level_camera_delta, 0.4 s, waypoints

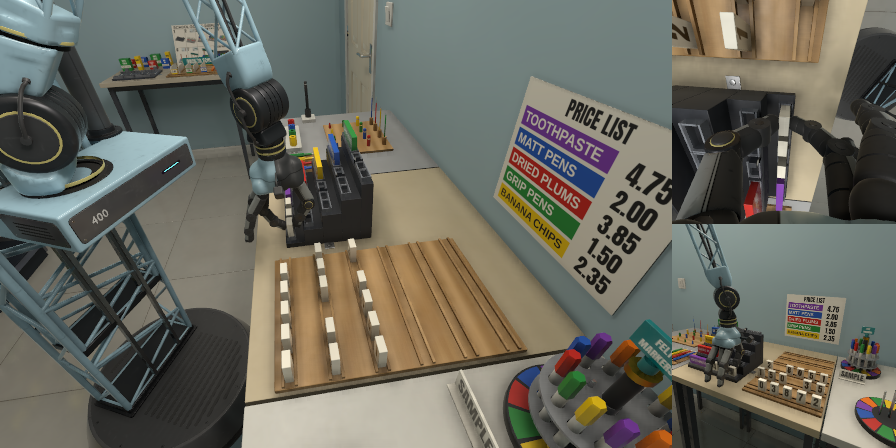R -129 464 620, 7 100 2, -99 7 -14, 9, tips 0 -17 175, 30 95 176, 0 15 178, -30 95 176. Base. Camera 525, -2 61 79, 100 3 0

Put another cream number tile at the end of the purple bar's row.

R499500499500500500502t500499500i500500500m500501500r500500500 B500500500
